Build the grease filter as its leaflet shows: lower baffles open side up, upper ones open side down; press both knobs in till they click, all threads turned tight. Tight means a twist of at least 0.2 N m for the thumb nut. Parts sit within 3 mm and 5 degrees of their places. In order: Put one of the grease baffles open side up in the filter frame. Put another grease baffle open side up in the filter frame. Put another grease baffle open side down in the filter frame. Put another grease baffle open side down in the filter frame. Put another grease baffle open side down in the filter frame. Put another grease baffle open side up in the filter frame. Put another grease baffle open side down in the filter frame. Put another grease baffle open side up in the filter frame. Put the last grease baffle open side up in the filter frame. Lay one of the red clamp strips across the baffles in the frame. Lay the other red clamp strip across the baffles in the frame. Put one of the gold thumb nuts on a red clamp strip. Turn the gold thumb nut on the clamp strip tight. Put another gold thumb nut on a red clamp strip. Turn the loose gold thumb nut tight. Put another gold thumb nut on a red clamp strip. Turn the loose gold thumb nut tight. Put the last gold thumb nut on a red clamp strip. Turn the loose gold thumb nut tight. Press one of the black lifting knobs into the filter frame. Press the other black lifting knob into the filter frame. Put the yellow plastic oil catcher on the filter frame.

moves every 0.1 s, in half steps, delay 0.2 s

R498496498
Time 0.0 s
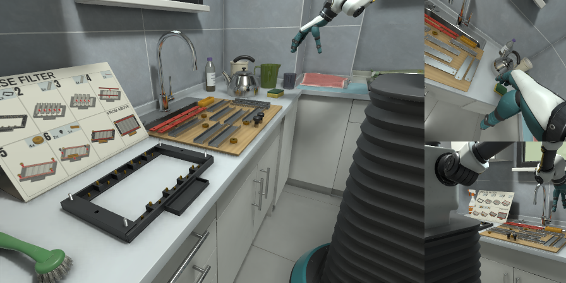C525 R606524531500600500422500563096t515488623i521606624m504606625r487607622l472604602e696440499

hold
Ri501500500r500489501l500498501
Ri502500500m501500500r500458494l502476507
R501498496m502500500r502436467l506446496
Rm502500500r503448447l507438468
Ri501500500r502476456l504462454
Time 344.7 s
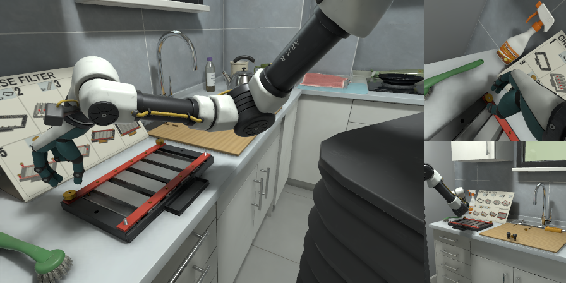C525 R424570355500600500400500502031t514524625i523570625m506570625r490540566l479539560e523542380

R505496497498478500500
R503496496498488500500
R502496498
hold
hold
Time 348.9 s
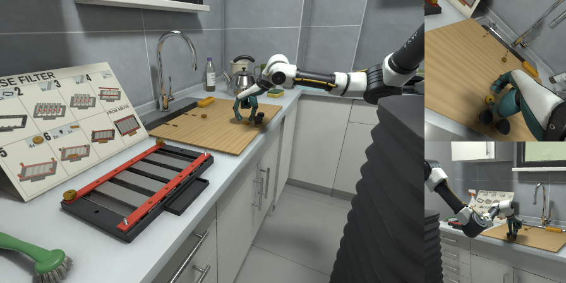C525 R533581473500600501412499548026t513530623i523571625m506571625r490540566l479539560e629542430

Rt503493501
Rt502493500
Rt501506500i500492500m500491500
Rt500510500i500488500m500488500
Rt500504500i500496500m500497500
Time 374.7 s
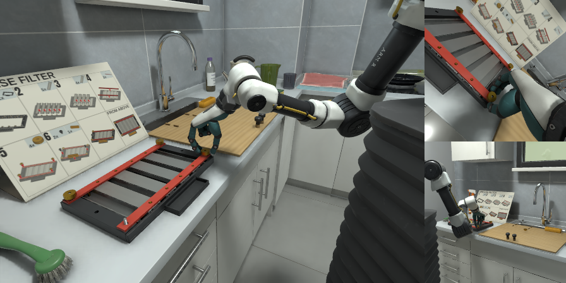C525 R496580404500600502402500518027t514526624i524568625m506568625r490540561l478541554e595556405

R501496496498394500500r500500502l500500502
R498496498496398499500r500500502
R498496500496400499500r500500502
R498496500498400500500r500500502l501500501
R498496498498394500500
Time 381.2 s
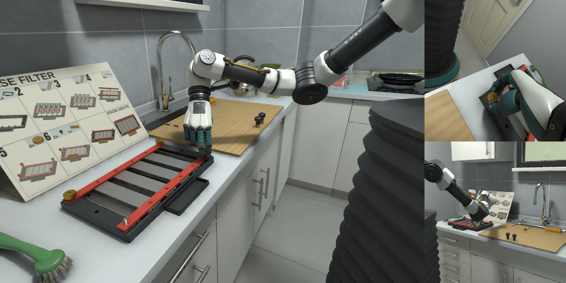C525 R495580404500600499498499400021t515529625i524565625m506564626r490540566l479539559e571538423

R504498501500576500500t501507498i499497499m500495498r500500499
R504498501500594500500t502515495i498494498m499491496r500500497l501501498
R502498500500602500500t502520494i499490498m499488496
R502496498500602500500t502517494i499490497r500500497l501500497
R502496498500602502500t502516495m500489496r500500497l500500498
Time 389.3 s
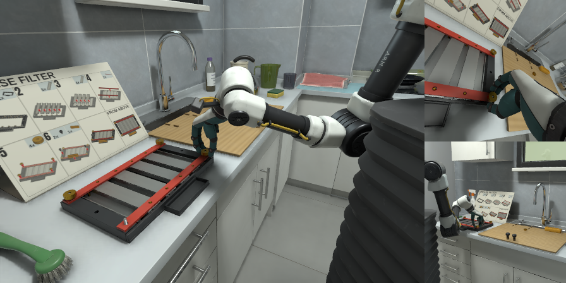C525 R496580404500600500427500569028t515525625i525568626m506568625r490542559l478540553e587560385

R502496498498382502500l500500503
R500496498498388500500r500500502l500499502
R500496498498392500500r500500502l500500502
R500496498498396500500
R500496500496398499500r500501502
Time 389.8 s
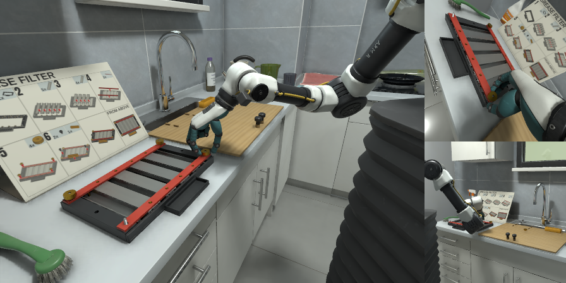C525 R496580404500600501402500479028t515525625i524568625m506568625r490539564l478539558e597548420

R498494500498398500500
R498496500498398500500
R498494498498394500500
R498496498498388500500
R499494496498408500500
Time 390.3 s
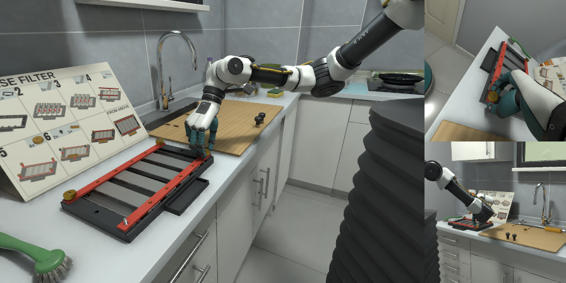C525 R496580404500600501451501413028t515525625i524568625m506568625r490540566l478540559e586536432

R501494496498448498500
hold
R504496501500498498500
hold
hold
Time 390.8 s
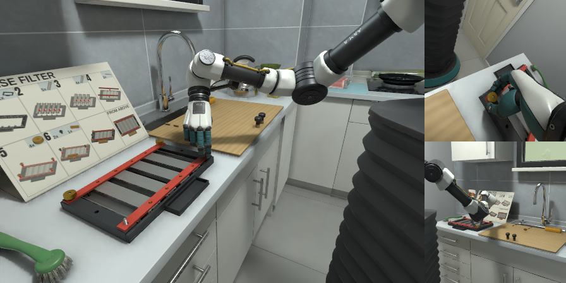C525 R495580404500600500499500400028t515525625i524568625m506568625r490540566l478540559e571538423

R500496498500504500500t500506500i500496500m500495500
R500496498500510500500
R502496498500528500500i500496500m500495500
R502498498500550500500i500496500m500499500
R504498501502576500500t500505499i500499500m500498499
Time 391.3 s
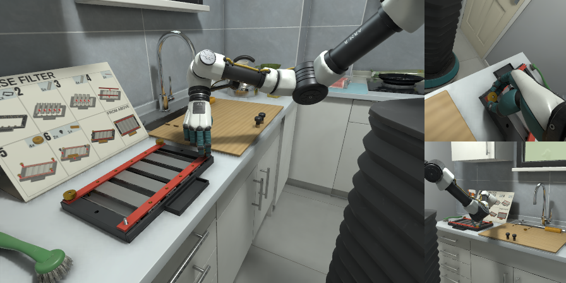C525 R495580404500600499495499400020t515529625i524565625m506564625r490540566l478540559e571538423

R504498501502594500500t502513496i499496498m500494497r500500497l501500498
R504498501500602502500t503520493i498492497m500490496
R502498498500602502500i498490497m499489496r500500497l501500497
R503496496500602502500r500500497
R501496496500604502500i498489497r500500497l500500498
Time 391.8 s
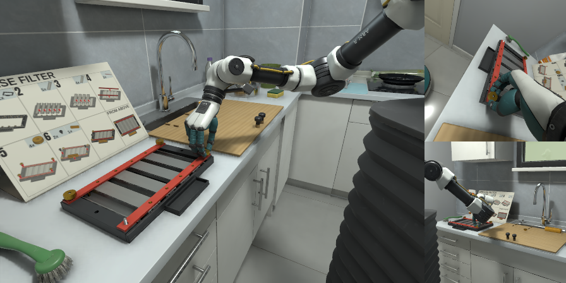C525 R496580404500600500433500425017t515533624i524565625m506564625r490540564l479540558e587535433

R501496496502608502500r500500497l500500498
R501496496502612500500r500500497l500500498
R501496496502614500500
R500496498502618500500i499490497r500501497l500501498
R500496498502622498500
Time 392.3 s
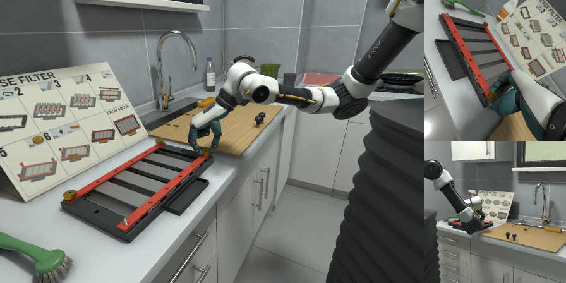C525 R496580404500600499400500503017t516532624i523564625m505563625r490540559l479540554e597549419

R500496498502626498500
R498496498502628498500t500518494r499501499l500501498
R498496498502628498500
R498496498502628498500
R500496498502600498500t502519494m501492497r500502499
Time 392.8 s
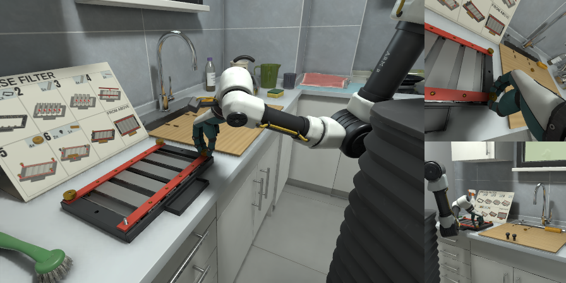C525 R496580403499600499449500586017t515531624i524563625m505562625r490541557l478541552e586560384

R500494498502554498500
hold
R502496498500502498500
hold
Rt502514496i499495499m499494498
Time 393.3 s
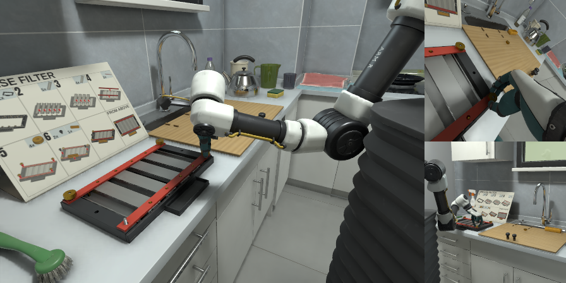C525 R495580403499600501501499600017t514531624i524562625m507562625r490543556l478542551e572556374

R502496498500498498500t500504499i500499499m500498499
R502496498500490500500t500499500i500501500m500501500
R502496498500470500500t500497500i500503500m501503500
R502496498500446500500t500496500i500504500m500504500
R504496499500414500500i500503500
R504496501500390500500i500501500m500503500r500499502l500499501
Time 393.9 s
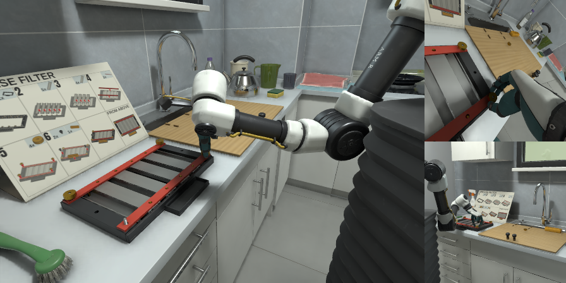C525 R495580403500600501494499600021t514528624i524564625m506564626r490543556l478542551e573557375

R504496501500378500500r500497503l500499504
R502496500500374500500t501500500i500500501r500498506l500499503
R500496498500376502500r500500505l501499505
R500496498498378502500i500501500r500500503
R502498498498384500500r500500502l500500503
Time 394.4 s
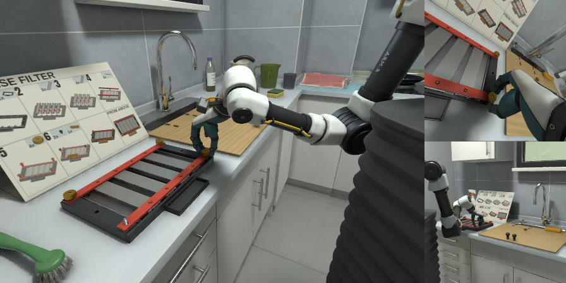C525 R496580404501600501421500561027t514526624i524567625m507568626r490541559l478540554e590560391

R502496498498388500500r500500502l500500502
R500496498498392500500r500500502
R500496498498396500500r500500502
R498496500498398500500l501500501
R498496500498400500500r500499501
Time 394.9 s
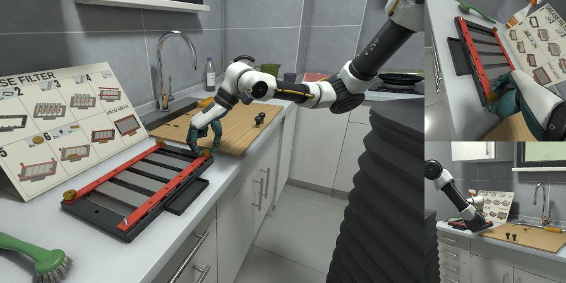C525 R496580404500600501405500470027t515526624i524568625m507568626r490541564l478540558e596544426

R498496500498400500500r500499501
R498496500498394500500l500499501
R498496498498388498500
R499494496496408497500
R501494496498448498500
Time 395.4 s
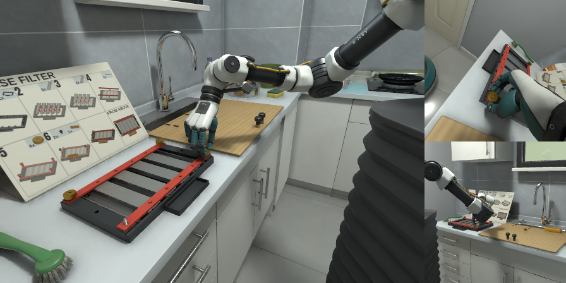C525 R496580404499600501458501409027t515526624i524568625m507568626r490540566l479539559e583536431

hold
R504496501500498500500
hold
hold
R500496498500502500500t500505500i500496500m500494500
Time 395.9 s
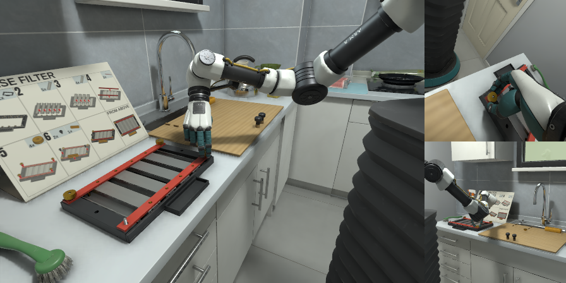C525 R495580404500600500499500400027t515526624i524568625m507568626r490540566l479539560e571538423

R500496498500508500500
R502496498500528500500t500505500i500496500m500494500
R504498499502552500500t500502500m500499499
R504498501502578500500t501507498i499497499m499496498r500500499l500500499
R504498501500596500500t502514495i498494498m499492496r500500497l501500497
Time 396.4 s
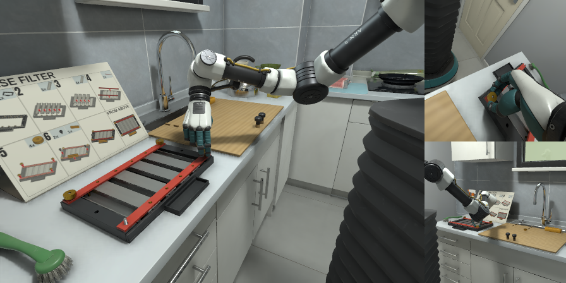C525 R495580404500600499492499400020t515529625i524565625m507564626r490540566l479539560e573538424

R504498499500602500500t503520493i498491497m499489495
R503496496500602502500t503517494r500500497l501501497
R501496496500602502500i499490497m500489496r500500497l501501497
R501496496500604502500
R501496496500602500500r500500497l500500498
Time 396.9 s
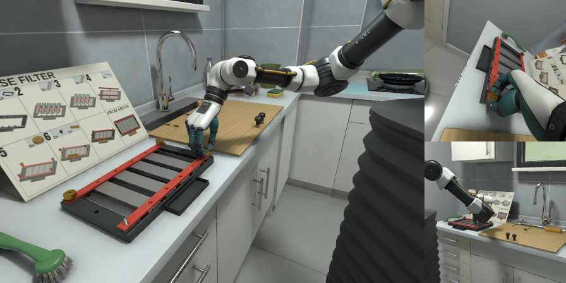C525 R496580404500600500427500431017t515532623i524564625m506564625r490540563l479539557e590536433

R503494496502572500500r500500497l500500498
R500494498502536500500
R500496498r500501498l500501498
hold
hold
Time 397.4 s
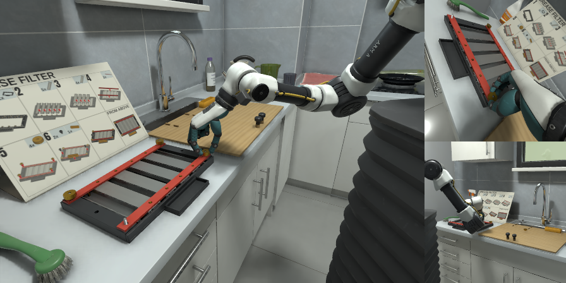C525 R496580404500600500401500490017t515532624i525563625m507563625r490540559l479540553e597548421

R500496498500496500500t501510498i499495499m500494498
R500496498500490500500t500501500i500499500m500499500r500499500l500500501
R502496498500472500500t500498500i500502500m500502500
R502496500500450500500t500497500i500504500m500504500
R500498500500428500500
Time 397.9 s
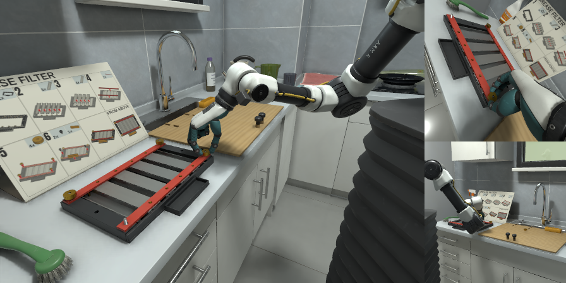C525 R496580404500600500401500488018t515530624i525564625m507563626r491540558l479541552e597547421

R500498498500412500500
R500496498500404500500m500501500r500500501l500499500
R498494500500400500500t500499500r500500503l501498502
R498494500498398500500i499500500l501498503
R498496498498390500500
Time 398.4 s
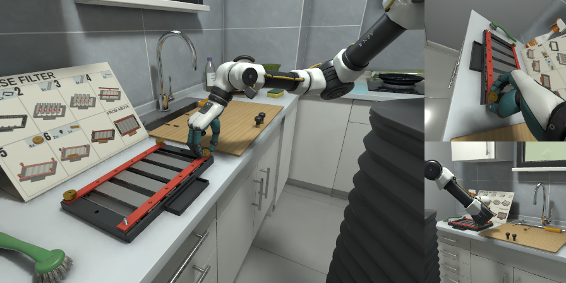C525 R496580404500600501424501436025t514528624i525568625m507567626r491540558l478540553e591537433

R501496496498390500500r500500502
R501496494498422500500l500500501
R501494494498462498500r500500502
Rt501499500l500500501
Rr499501503l500501503
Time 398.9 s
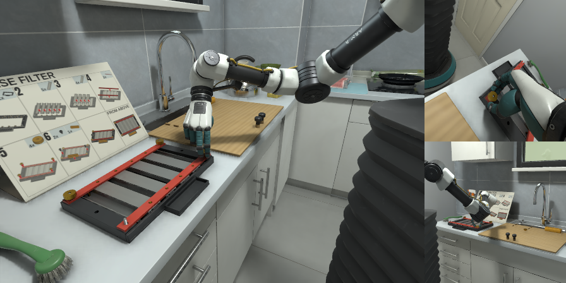C525 R495580404499600500495500400026t514527624i524568625m507568626r491539562l479538556e572538424

Rr500500502
R502498498500502500500t500504500i500496500m500494499r500501503
R504498499500504500500l500500501
R506498501502518500500t500504500i500496500m500494500
R506498501502538500500t500501500i500496500m499500500
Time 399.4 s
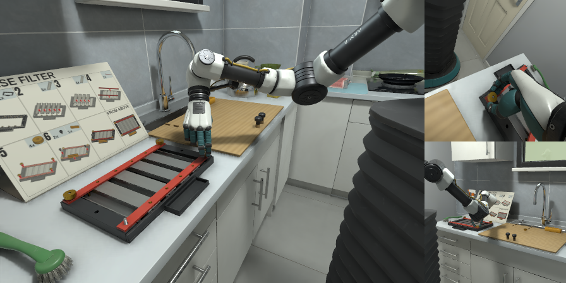C525 R495580404500600499499499400025t515527624i524567625m507567626r490540565l479539559e571538423

R504498501502564500500t500499500i500499500m500499500
R504498501500586500500t501508498i499497499m499494498r500500499l500500499
R502498500500600502500t502516495i499493497m500490496r500500497l501500497
R502498498500604502500t502522492i498489496m499487494
R502498498500604502500t502519493m499486494r500500497
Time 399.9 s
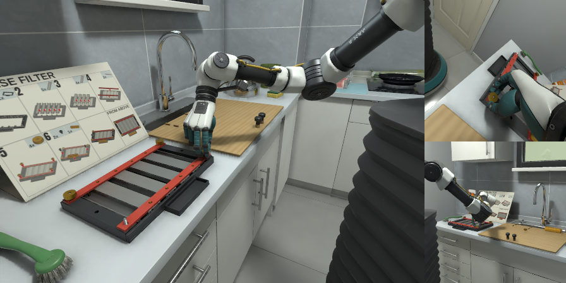C525 R496580404501600500462500407020t515530624i524564625m506566626r490540566l479539559e581536430

R500498498500604502500t501518494r499500497l501500498
R500496498502604502500l500500498
R498496500502608500500r500500497l500500498
R498498500502614500500t501517494i498491497m500488495r500500497l500500498
R498498500502618500500t501512496i498493498m501491496l500501498
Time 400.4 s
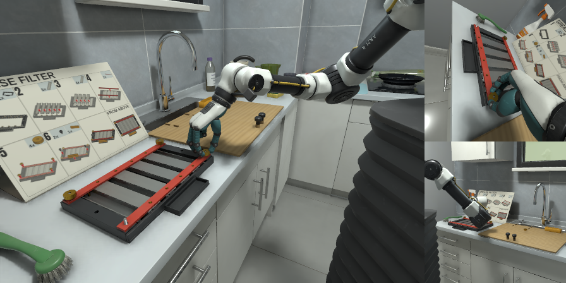C525 R496580403500600499406500467016t515532623i524563625m505565626r490540561l479539555e596542428

R500496500502618500500t503515496i498492498m500491497r500501497l500501498
R500496500502616498500t505517495m500490496l500501498
R500496502502614498500t507520493i498491497m499488495
R502496500504582499500t509520493r500501499l500501499
R500496498t511520493i498489496m500491496
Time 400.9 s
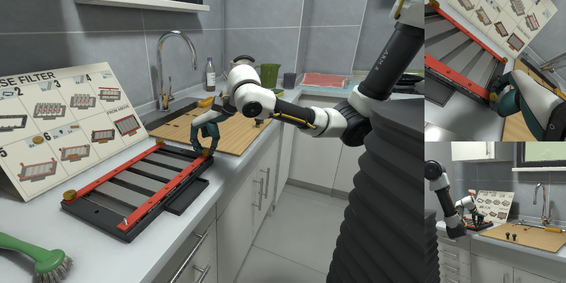C525 R496580403500600499418500557016t510532623i524562625m506564625r490541557l478540552e591559393

R500496498502510500500r499501499l500501499
Rt513518494i497488496m500493497r499501499
hold
Rt508511497i498492498m499496499
R497494495500496500500t501502500i500498500m501500500
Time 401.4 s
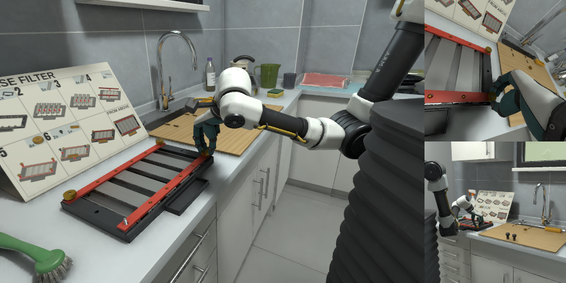C525 R496580404500600500444500583013t509534623i524563625m507560624r490542556l478542551e585560382

R497494495500484500500t499498500i501501500m500503500r500499500
R497494495500464500500t499496500i501503500m501504500
R498496498500438502500t500496500i500503500m500504500
R500496500500414502500
R502496500500412500500i500500499
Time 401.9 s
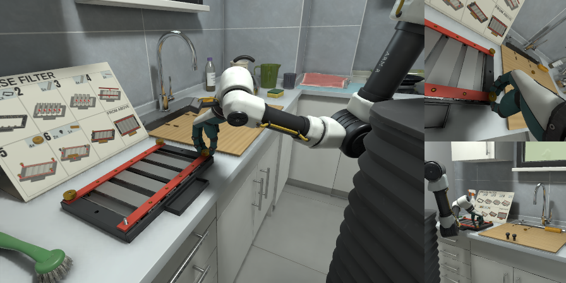C525 R496580403500600500433500574020t508530623i525566626m507564625r490541556l478542551e587560384

R502494498500442500500
Rt503498501m500501500r500500503l500499501
R501496496500494502500t505498501i499501501r500499503l501498505
Ri499501501l501498505
R500498498t503499500m500501500r500499505
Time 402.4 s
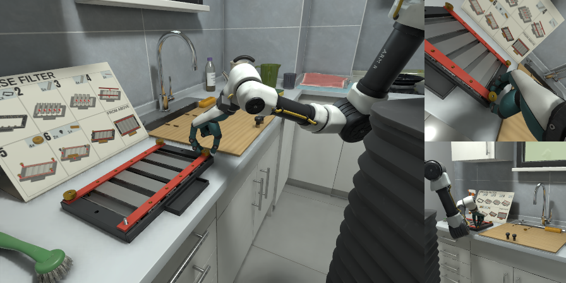C525 R496580404500600500407500537024t509528624i525567625m507566625r490541557l478541551e594558400

Rt503503501i500496500m500498501r500500507l501499505
R500498498t502504501i500494500m500496501r500500506
R499500496t501504500i500494499l500500503
Rt501506500i500499500
Rt501505499i499496499m499497499
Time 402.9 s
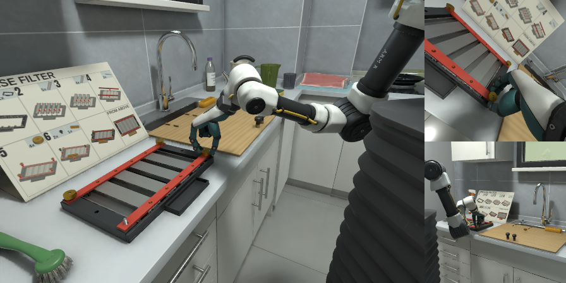C525 R496580403500600500407500537021t515529625i524565626m507565626r490540565l479539559e595558401

Rt503520493i498490497m499490496r500500498l500500498
Rt504533486i497482494m499484493r500500497l501500497
Rt506538481i497480492m499480490
Rr500500497l501501497
Ri497480492r500500497
R500498498500506500500l501501498
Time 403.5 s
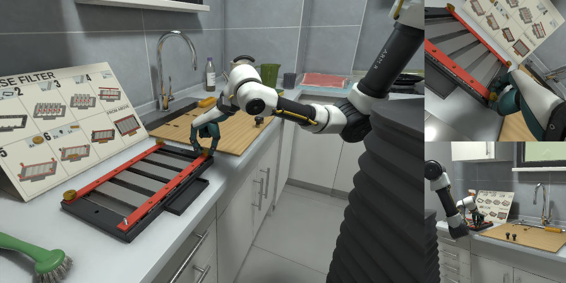C525 R496580403500600500407500536016t514532624i524562625m506563625r490540563l479539557e594558400

R500498498500514500500r500500497l500500498
R499498496500520500500
R499496496500522500500r500501497l500500498
R499496496500522500500
R498496498500522500500
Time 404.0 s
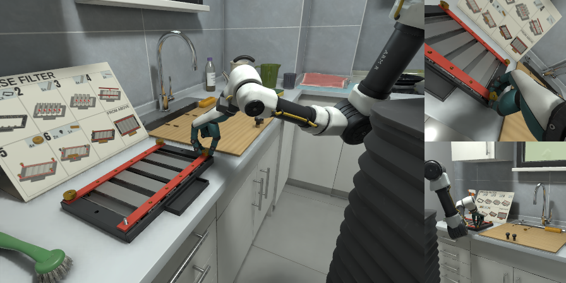C525 R496580403500600500410500543014t513533624i526562625m505562625r490540559l479540554e594559397

R498496498500522500500t509536482r500501499l500501499
R498496498500522500500
R498496498500520500500
R498496498500520500500t512536482i494481492r499501499l500501499
R498496498502522500500
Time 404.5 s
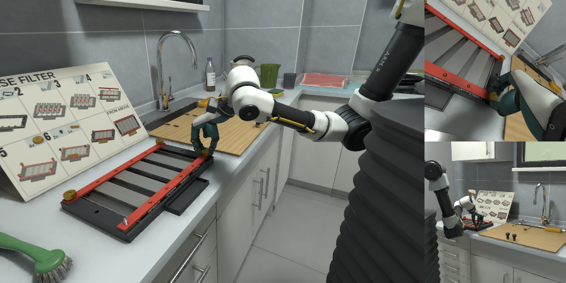C525 R496580403500600500419500558013t510534624i526561625m505563625r490542557l478541552e591560391

R500496498502522500500
R500496500500522500500
R500496500500522500500t515536482r500501499
R500496500500522500500
R500496500500522500500t517536482i495480492
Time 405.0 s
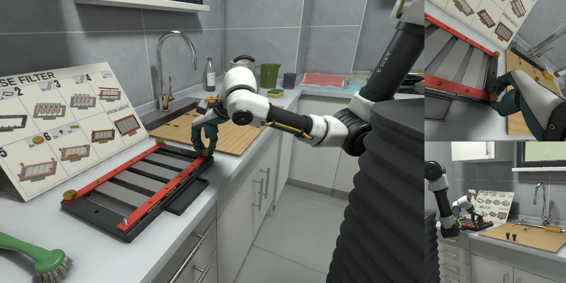C525 R495580403499600500429499571013t508534623i525561625m505563625r489542556l478542551e588560386

R500496498500522500500
R500496498500522498500t518537481i495480491
R500498498500516498500
hold
R502498500500504500500
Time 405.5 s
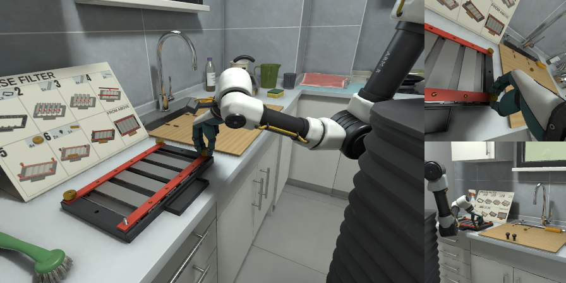C525 R495580403500600500443500582014t510533624i525561625m505563625r490543556l478542551e585560381

hold
hold
R502496500502498500500t511524491i498488496m500488495
R502494500500492500500t502504499i500498499m500498499
R502494498500474500500t500498500i500502500m500502500
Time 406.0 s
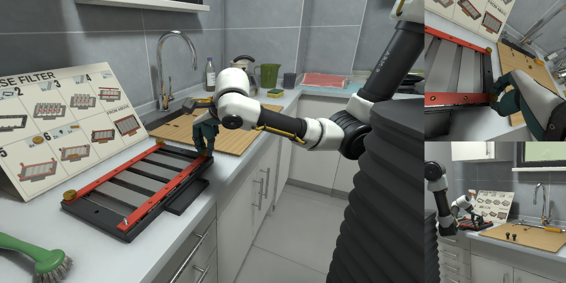C525 R495580403500600500446500584015t510533624i523561625m505563625r490543556l478542551e584560381

R502494498500454500500t500497500i499504500m500504500
R504496499500432500500t501493500i500506500m500506500r500499501l500499501
R504496499500424500500t503494500i500506500m501506500r500499502
R502496498500446500500t503496500i500503500m501501500r500498506l501498505
R501496496500474502500t503500500r500499504l501499503
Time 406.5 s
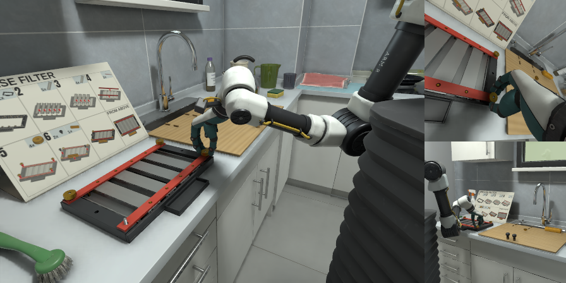C525 R495580403500600500425500566023t511528624i523565625m505567625r490543556l478542551e589560388

R501496496i500499500r500497505l501499506
Rr500498503
Rt501501500r500499503l500499504
Rt501504500i500496500m500495500r500501503
R500500500r500501503
